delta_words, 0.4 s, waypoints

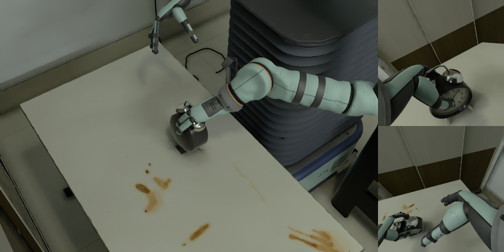R -34 684 782, 21 66 -72, -96 27 -3, 81, tips 13 -10 103, 18 89 104, 3 90 105. L 0 806 639, -36 91 20, 78 17 61, 46, tips 13 -10 105, 18 -68 105, 4 -69 105. Camera 896, 0 79 62, 100 0 0

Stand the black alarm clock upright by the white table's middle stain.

R right 0 tipaway 0 L up 3 near 1 close 15t502472494i499520496m500511498
